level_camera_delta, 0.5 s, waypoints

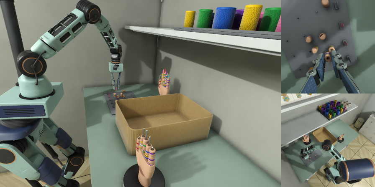R -162 443 1158, 1 100 0, -94 1 -34, 18. Base. Camera 531, 2 39 92, 100 -6 0

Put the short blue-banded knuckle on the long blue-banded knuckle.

R554414330499500501482
